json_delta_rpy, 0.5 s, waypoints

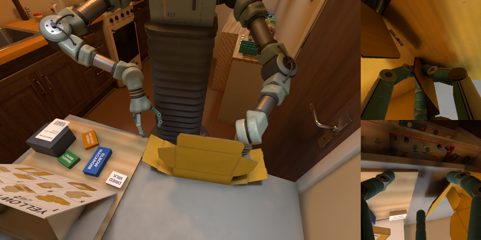R 430 -100 72, 36 26 -90, 38 84 39, 94, tips 0 -55 147, 47 28 147, -48 27 147. L 558 266 28, 3 -1 -100, 8 100 -1, 0, tips 0 9 143, 5 -4 143, -5 -4 142. Base. Camera 907 101 649, -69 -8 -72, -14 99 3

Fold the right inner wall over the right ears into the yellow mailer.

{"right": {"position": {"x": 4.8, "y": 26.9, "z": -17.9}, "rotation": {"roll": 2.1, "pitch": 3.2, "yaw": 0.6}, "grip": 0.67, "thumb": {"thumb_x": 0.0, "thumb_y": -0.3, "thumb_z": 0.0}, "index": {"index_x": 0.5, "index_y": 0.5, "index_z": 0.0}, "middle": {"middle_x": -0.6, "middle_y": 0.2, "middle_z": 0.0}}, "left": {"position": {"x": -3.2, "y": 0.1, "z": -11.1}, "rotation": {"roll": 0.4, "pitch": 1.8, "yaw": 0.1}, "grip": 0.09, "thumb": {"thumb_x": 0.0, "thumb_y": -16.4, "thumb_z": -10.0}, "index": {"index_x": -20.6, "index_y": 13.0, "index_z": -17.0}, "middle": {"middle_x": 20.0, "middle_y": 12.6, "middle_z": -16.9}}}
